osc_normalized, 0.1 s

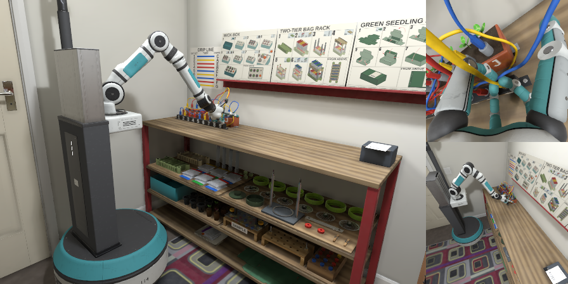R 733 -171 840, 84 9 -54, -54 -5 -84, 7, tips 0 -12 131, 99 -32 139, 10 4 128, -10 4 128, -101 -34 138. Base. Camera -622 -1312 1173, 71 65 -27, 68 -74 2

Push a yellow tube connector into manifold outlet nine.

[0.000, 0.000, 0.000, 0.000, 0.000, 0.000, 0.88, 0.000, -0.006, 0.006, 0.010, -0.002, -0.006, 0.000, 0.000, 0.000, 0.000, 0.000, 0.000, -0.007, -0.003, -0.008, 0.000, 0.000, 0.000]
